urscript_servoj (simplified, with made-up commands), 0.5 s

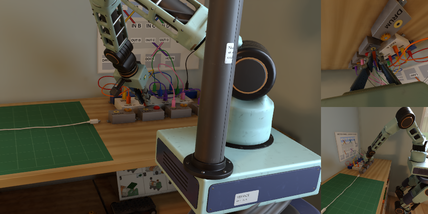R joints -58 55 -51 111 -4 12 78, 593 14 74, 47 -48 -74, 71 70 -1, 12. Torso joints 350. Base. Camera -597 453 501, 87 -37 -34, -37 -93 6
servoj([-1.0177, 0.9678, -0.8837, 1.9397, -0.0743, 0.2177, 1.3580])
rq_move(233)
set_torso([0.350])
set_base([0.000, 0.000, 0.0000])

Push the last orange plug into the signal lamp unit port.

servoj([-1.0075, 0.9981, -0.8697, 1.9333, -0.0629, 0.1971, 1.3669])
rq_move(242)
